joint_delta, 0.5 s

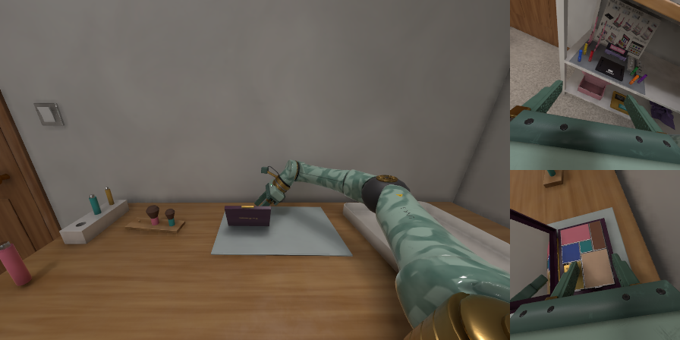R joints 120 72 -107 65 -68 72 -82, 644 -508 839, 49 45 -75, 68 -73 0, 59. L joints -43 49 30 124 123 -30 117, 393 357 682, 71 -52 -48, -56 -83 7, 110. Torso joints 132. Base. Head -46 19. Camera 234 -67 1203, 66 -68 -32, -72 -69 0

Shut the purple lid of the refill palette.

R645488469558373605606492 L502500497498500500499500 T501 B500500500
